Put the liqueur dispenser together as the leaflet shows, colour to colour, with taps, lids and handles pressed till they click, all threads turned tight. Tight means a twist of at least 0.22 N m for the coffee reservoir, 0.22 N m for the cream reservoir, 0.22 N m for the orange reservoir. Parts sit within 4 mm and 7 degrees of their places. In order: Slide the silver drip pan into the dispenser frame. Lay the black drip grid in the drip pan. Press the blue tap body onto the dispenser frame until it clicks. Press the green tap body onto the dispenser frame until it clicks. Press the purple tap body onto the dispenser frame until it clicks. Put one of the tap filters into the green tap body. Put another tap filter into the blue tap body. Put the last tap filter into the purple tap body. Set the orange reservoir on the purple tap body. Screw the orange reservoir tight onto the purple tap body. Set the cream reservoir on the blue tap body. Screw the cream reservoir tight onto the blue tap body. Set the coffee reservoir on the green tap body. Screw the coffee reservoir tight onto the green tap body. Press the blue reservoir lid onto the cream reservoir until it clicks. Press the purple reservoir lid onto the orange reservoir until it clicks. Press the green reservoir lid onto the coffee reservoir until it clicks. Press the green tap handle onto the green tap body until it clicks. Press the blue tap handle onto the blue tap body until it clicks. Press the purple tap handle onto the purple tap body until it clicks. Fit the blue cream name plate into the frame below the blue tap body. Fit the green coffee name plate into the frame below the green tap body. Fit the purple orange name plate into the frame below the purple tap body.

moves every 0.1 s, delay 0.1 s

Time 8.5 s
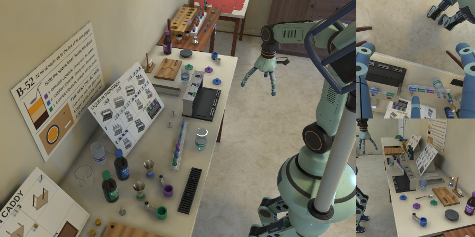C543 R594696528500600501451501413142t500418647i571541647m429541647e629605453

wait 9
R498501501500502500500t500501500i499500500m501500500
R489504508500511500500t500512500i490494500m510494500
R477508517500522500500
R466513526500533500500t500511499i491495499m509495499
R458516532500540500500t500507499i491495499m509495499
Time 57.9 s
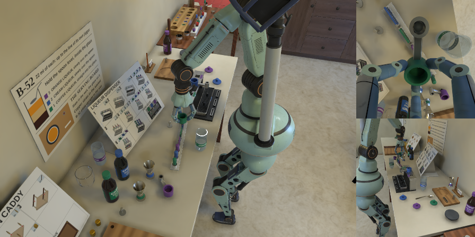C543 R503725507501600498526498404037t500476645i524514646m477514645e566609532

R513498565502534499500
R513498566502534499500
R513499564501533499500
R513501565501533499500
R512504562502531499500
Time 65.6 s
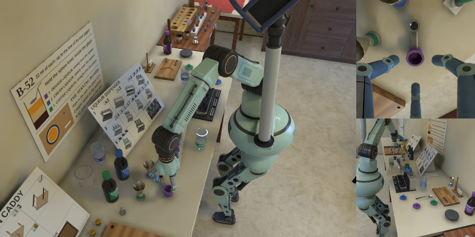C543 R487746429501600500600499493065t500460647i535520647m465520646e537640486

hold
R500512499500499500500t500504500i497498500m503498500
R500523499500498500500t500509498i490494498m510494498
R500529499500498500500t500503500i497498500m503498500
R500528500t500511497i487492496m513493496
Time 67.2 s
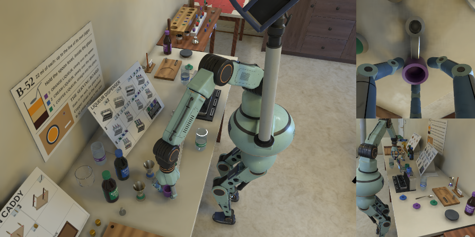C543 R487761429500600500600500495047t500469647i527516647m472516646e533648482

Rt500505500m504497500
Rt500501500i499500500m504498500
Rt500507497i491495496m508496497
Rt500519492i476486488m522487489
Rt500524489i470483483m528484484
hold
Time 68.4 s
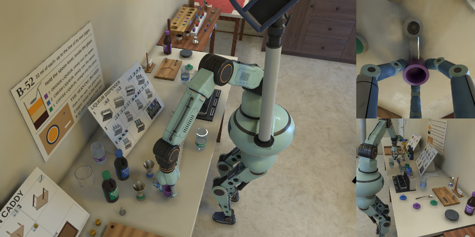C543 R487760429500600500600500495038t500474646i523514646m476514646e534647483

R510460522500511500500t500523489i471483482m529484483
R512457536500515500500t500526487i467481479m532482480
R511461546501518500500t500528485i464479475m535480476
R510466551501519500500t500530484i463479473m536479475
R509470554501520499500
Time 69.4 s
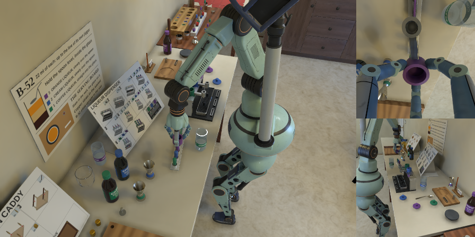C543 R498726474500600499580499440037t500475646i523513646m477514646e555614518

R511487560501523500500
R511489560501523499500
R512491560501523499500
R513493561501523499500
R513494562501524499500
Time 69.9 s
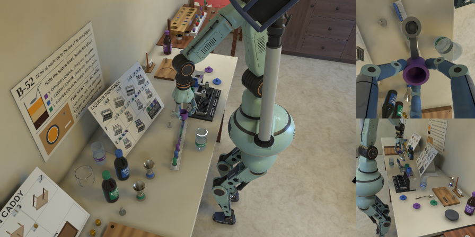C543 R504719506500600498547498412037t500475646i523513646m477514646e571607534

R513494562501524499500
R513495562502523500500
R513497561502523500500i462479473m534478475
R514497563501524499500
R513497562501523499500
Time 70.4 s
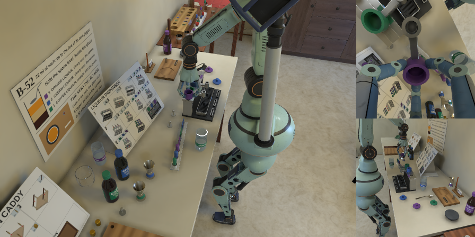C543 R512716539500600498505498400037t500475646i523513646m477514646e584605537

R513498563501524499500
R513499562502524499500
R513500563502524499500
R513503563501523499500
R513507562501523499500
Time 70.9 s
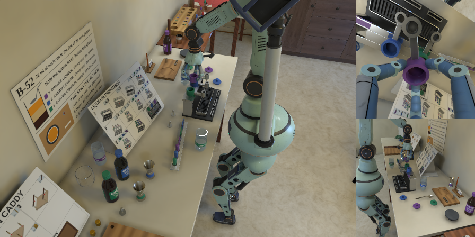C543 R520715573500600498462498408037t500474646i523513646m477514646e582605537

R512514559502523499500
R511521554502522499500
R508525542501518499500
R506524529501513500500
R503515515
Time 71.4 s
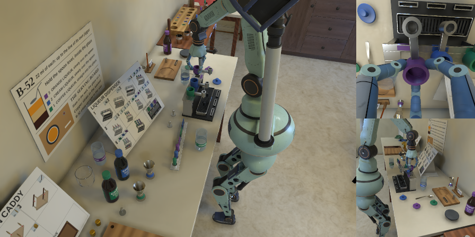C543 R526724601501600498429499430037t500474646i523513646m477514646e570609549

R501505505501502500500
hold
hold
R502501500501501500500
R503503500501503499500
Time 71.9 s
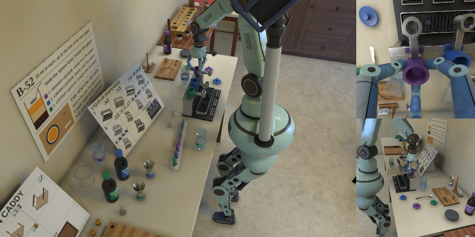C543 R527728605500600499425499434037t500474646i523513646m477514646e568610553

R502506500
R500508500500501500500
R500508500
R500507500
R500508500
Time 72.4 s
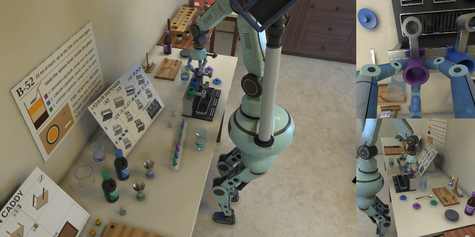C543 R528731605501600499423500436037t500474646i523513646m477514646e567610554

R500508500
R500505500
hold
hold
R500506500
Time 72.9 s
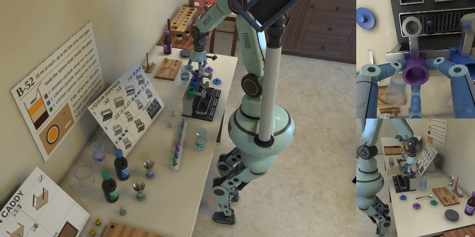C543 R528734605501600500423500436037t500474646i523513646m477514645e566611556

R500510500
R500513500
R500516500i463479474m535480476
R500517500
R500517500
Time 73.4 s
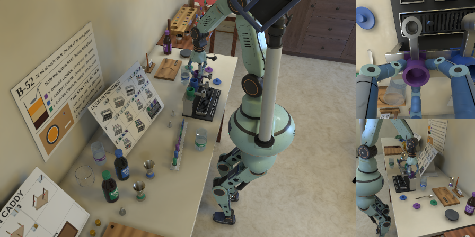C543 R528734605500600500423500436036t500475645i523514645m478514644e565611556

R500517499
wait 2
R500510499
R500504499
R500500500
R500498500
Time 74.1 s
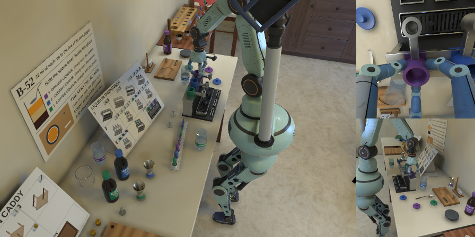C543 R528734605501600500423500436036t500475645i523514645m477514645e566611556

R500498500
R500498500
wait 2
Rt500516494i479488490m519488491
Rt500501500i499500500m501500500
Rt500498500i502501500m498501500
Rt500496500i503502500m497502500
Rt500491500i507504500m493504500
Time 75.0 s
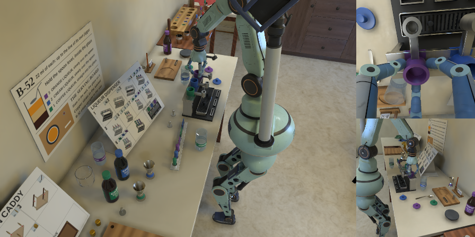C543 R528734605501600499423500436042t500472646i525515646m475516646e566611556

Rt500490500i508504500m492504500
Rt500493500i506503500m494502501
Rt500497500
hold
hold
R500490499t500511500i490494500m510494500
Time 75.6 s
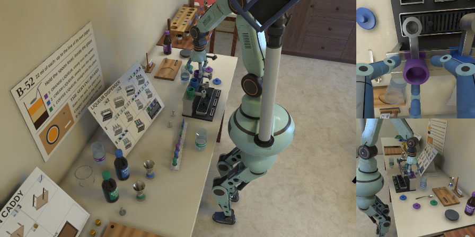C543 R528733605501600499423500436059t500463646i533519646m467519647e566611556

R499479497
R494474487500498500500t500511500i490494500m511494500
R487475473500495500500t500502500i496498499m504498499
R479481458500493500500t500512496i484491493m516491493
R475489448499491500500t500504499i494497498m506496498
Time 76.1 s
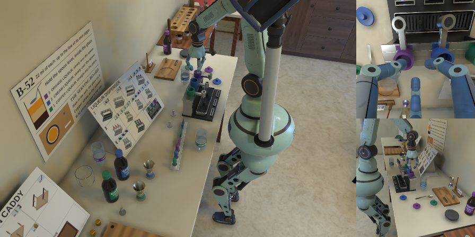C543 R524722597501600500426501433035t500474646i522513646m478513646e571608548

R472496442499490500500t500515494i482490491m518489491
R472501441499490500500t500499501i501501502m499500502
R472505441499490500500t500510497i489493495m511494495
R471508441499490501500t500492504i511506506m489507506
R472512441499490501500
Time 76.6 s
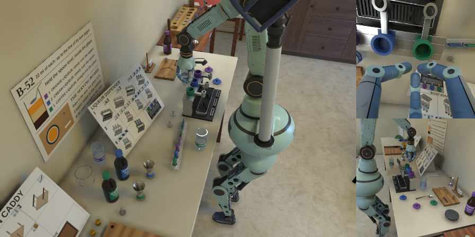C543 R509722566501600500440501420007t500486643i509505641m492504641e573607541

R472517441499491501500
R473523443499491500500i505503502
R476526447499491500500
R481526457499493501500
R487523470499495501500
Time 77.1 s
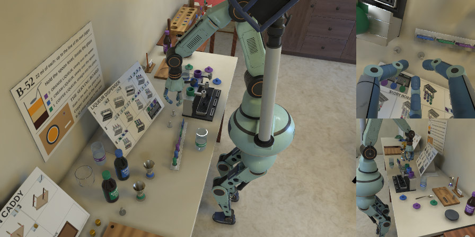C543 R494732536501600501454501411029t500477646i519511646m481511647e560611538

R493515484
hold
hold
hold
hold
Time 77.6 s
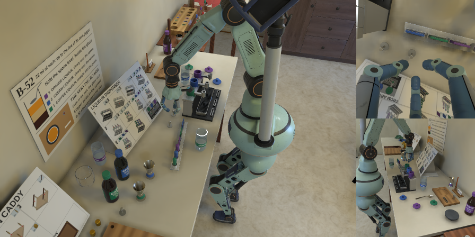C543 R492737531501600500457500410029t500477646i519511646m481511647e553613536

B500503500
B500508500
B500514500
B499518500
B499523500
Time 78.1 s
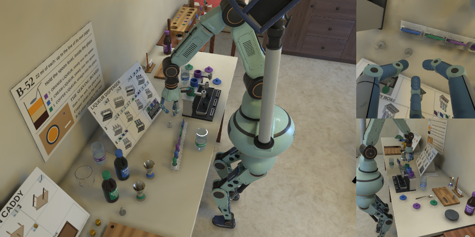C543 R491737527501600500456500410029t500477646i519511646m481511647e552613533

B499527499
B500531499
B500533500
B499535500
B499536499
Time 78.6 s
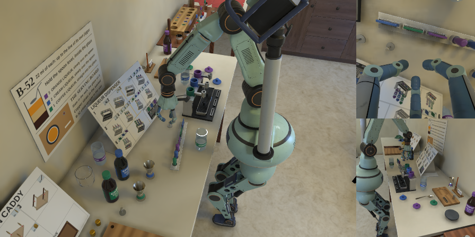C543 R487737511501600500456500410029t500477646i519511646m481511647e548613518

B499536499
B499535500
B499534500
B500532500
B500529499
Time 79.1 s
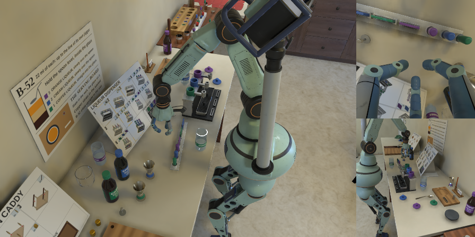C543 R482737493501600500456500410029t500477646i519511646m481511647e544613499

B500525499
B499520500
B499515500
B500510500
hold
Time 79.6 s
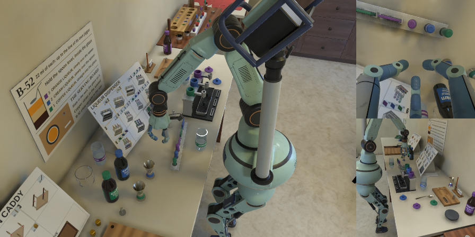C543 R479737482501600500456500410029t500477646i519511646m481511647e540613487

hold
hold
hold
hold
hold
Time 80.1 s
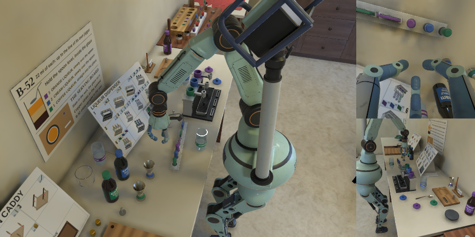C543 R479737482501600500456500410029t500477646i519511646m481511647e540613486

hold
R495499485500497500500
R490499467500494500500
R485499451500491500500
R482499444500490500500
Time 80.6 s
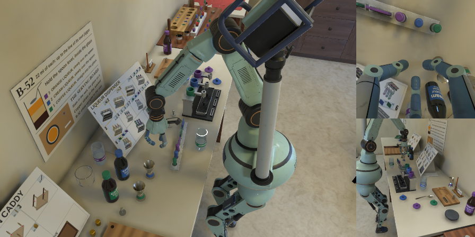C543 R476737472501600500461500408029t500477646i519511646m481511647e538614484

R479499440499489500500
R478500439499489501500
R476500439499489501500
R474501441499489500500
R472503442499489500500
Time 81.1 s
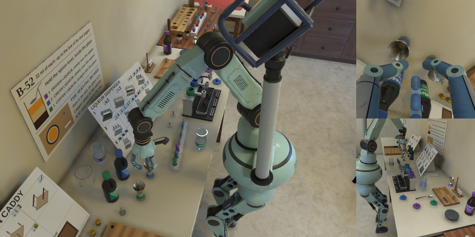C543 R463736439500600500481501402029t500477646i519511646m481511647e528621471

R469506444499491501500
R466511448499492501500
R464516452499493501500
R470519464499495501500
R477519475499497500500
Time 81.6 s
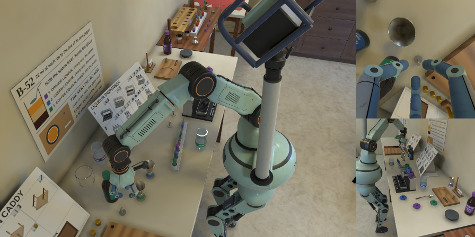C543 R446742411500600500497500400029t500477646i519511646m481511647e514639454

R487511488
hold
R500500500500500501500
hold
hold
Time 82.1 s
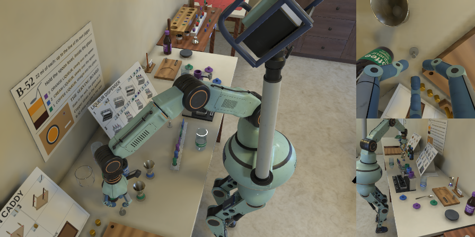C543 R441746407500600500499500400029t500477646i519511646m481511647e509649449

R500511502
R500522504t500507498i491495496m510494496
R500529504t500503500i498499500m502499500
R500529502t500510496i487493494m513492494
R500523500t500498501i503501501m498501501
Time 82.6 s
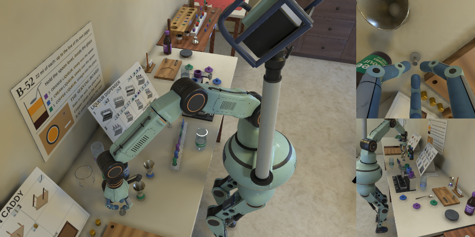C543 R441755408500600500499500400020t500481645i515509645m485509645e507651448

R500517500i503502502m496502502
R500508500m493504503
R500503501t500498501
hold
hold
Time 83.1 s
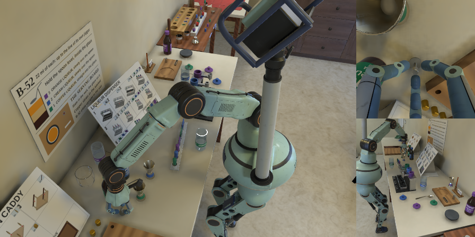C543 R441761408500600500499500400024t500480646i517510646m483510646e505655447

Rt500504500i496497500m504498500
hold
Rt500505500i496497500
Rt500504500i495497500m504498500
Rt500504500i495498500m504498500
Rt500504500i495498500m504498500
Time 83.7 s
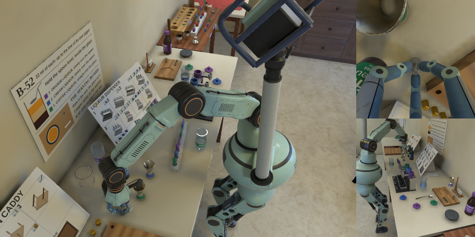C543 R441761408500600500499500400015t500485646i513507647m486508646e505655447

Rt500504500i495497500m504497500
Rt500502499i497498498m503498498
Rt500506497i491495494m509495495
Rt500511494i485491490m514492491
Rt500512493i484491489m516491490
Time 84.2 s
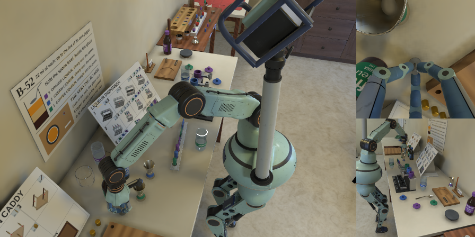C543 R441761408500600500499500400008t500487647i509505647m489506647e505655447

hold
hold
R501489499
R502476500
R507462506
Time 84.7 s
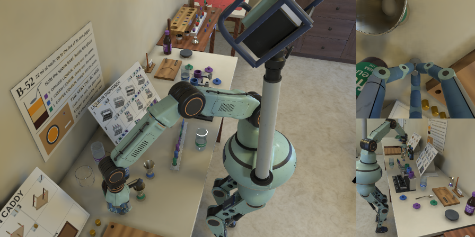C543 R441760408500600500499500400006t500488646i508505646m490506646e506654447

R512453513
R516450525
R518452536
R520461546
R523469552
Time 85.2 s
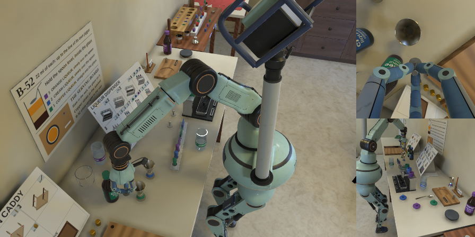C543 R448736418499600500499500400006t500488646i508505646m490506646e516635457

R524476556
R524482556
R524485559
R524488559i486491491m515491490
R525491560
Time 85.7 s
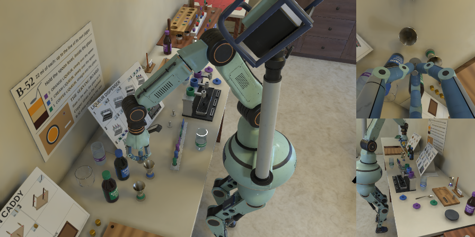C543 R461724447499600499499499400006t500488646i508505646m490506646e532618474

R526493560
R525494559
R526495560
R526497559
R527497560
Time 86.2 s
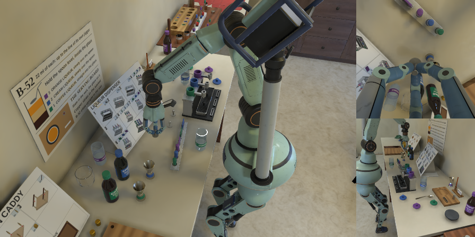C543 R475720479500600499499499400006t500488646i509505646m490506646e548610486

R526498559
R527498560
R527498560
R526498558
R526498558
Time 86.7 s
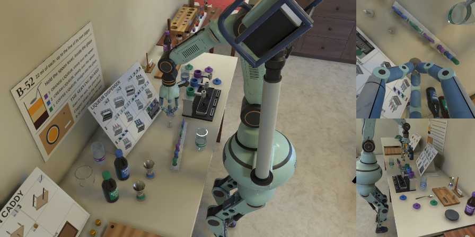C543 R490718511500600499499499400006t500488646i509505646m490506646e560607491

R526498559
R527499561
R527500561
R526502560
R525505558
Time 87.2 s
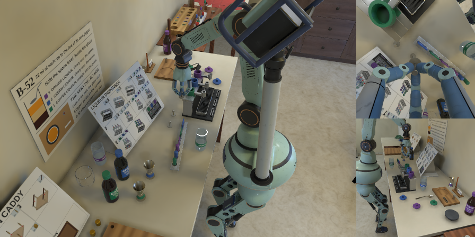C543 R505717542500600500499500400006t500488646i509505646m490506646e560607495

R521508547
R516510535
R508507519
hold
hold
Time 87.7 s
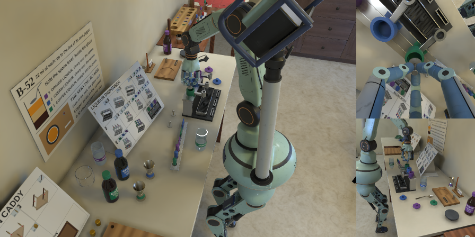C543 R516721564500600500499500400006t500488646i509505646m490506646e556610504

hold
R501502500500501501500
R503504500500501502500
R503505500500500502500
R501507500t500512494i486492491m514490491
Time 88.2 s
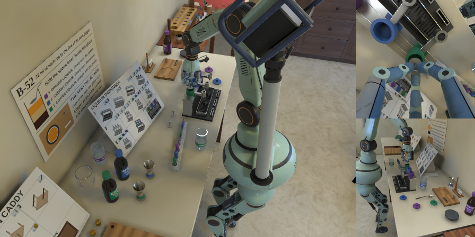C543 R516722564499600500498500400006t500488646i509505646m490506646e556610504

R500508500
R499508500
R500511500
R500513500
R500509501
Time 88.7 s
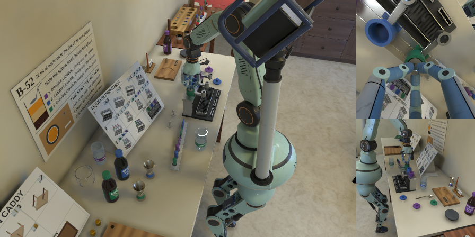C543 R516726564498600500498500400006t500488646i509505646m490505646e555610506

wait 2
Rt500509496i490494494m511493494
Rt500503498i496498498m504498498
Rt500499500i501501500m499500500
Rt500497500i503501500m497501500
Rt500496500i503502500m497502500
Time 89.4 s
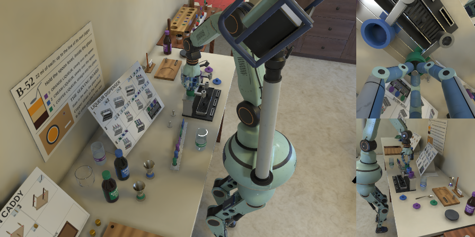C543 R516728564498600501498501400009t500487646i510506646m488506646e554611507

hold
Rm499501500
hold
R500500500t500498501
Rt500497501
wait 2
R500491500t500490501i507504500m495503500
R499483499t500488501m494503500
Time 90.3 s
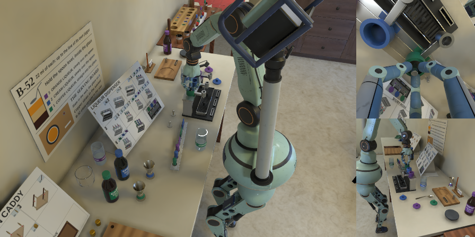C543 R516728564498600500498500400015t500483646i512507646m486508646e554611507

R493483494t500494501i507504501
R485489487499500499500t500500501m497502501
R476501477499499499500t500503500
R469513469500499499500
R466523463
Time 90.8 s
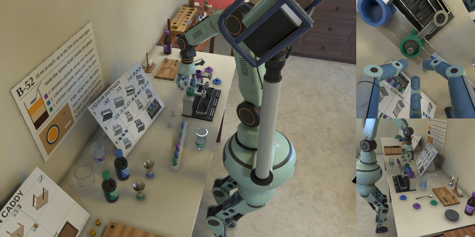C543 R508724557499600500499500400030t500476647i519511647m480511647e555610503

R467530462
R468536462499500500500
R472536466
R478532472
R485525480
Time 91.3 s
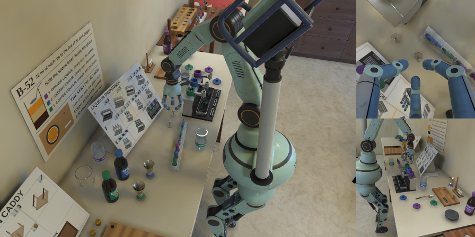C543 R491741537501600500499500400030t500477646i520511647m480511647e543615504

R493515490
R498505497
hold
hold
R500511501t500502500i497498499m503498499
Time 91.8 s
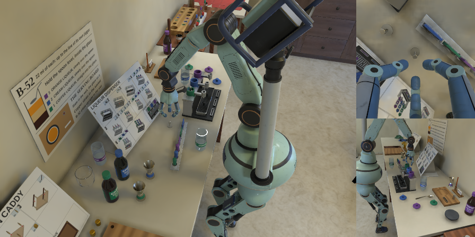C543 R488746533500600500499500400030t500477646i520511647m480511647e537617505

R500523500t500506498i491495496m509495496
R500529500t500502499i496498498m504498498
R500528500t500506498i492495497m508495497
R500523500t500500501i500500501m500500501
R500517499t500505499i495497498m506497498
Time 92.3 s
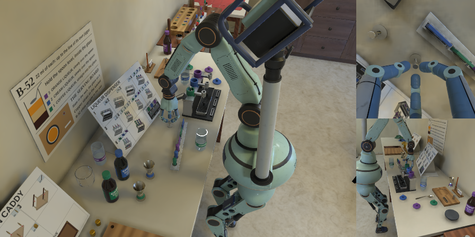C543 R488758533500600499499499400015t500482645i512507644m487507644e530622509

R500508500t500497502i506503503m495503503
Rm495503502
hold
hold
Rt500505500i496498500m504498500
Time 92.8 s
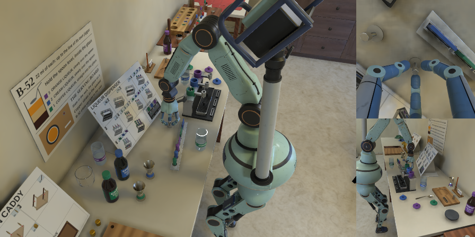C543 R488761533500600499499499400023t500480647i517510647m483509646e527625510

Rm504498500
Rt500506500i495497500m504498500
Rt500506500i495497500m504498500
Rt500505500i495497500m504498500
Rt500506500i495497500m504497500
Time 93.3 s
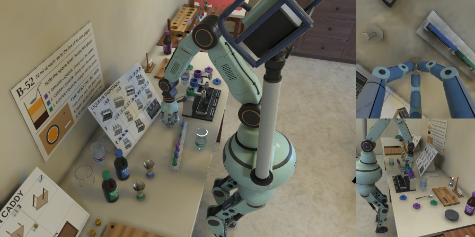C543 R488761533500600500499500400011t500487647i512507647m488507647e527625510

Rt500502499i498499499m501499499
Rt500506497i492495495m507496496
Rt500511493i486492490m513492491
Rt500513492i483490488m517490489
Ri484491490m516491490
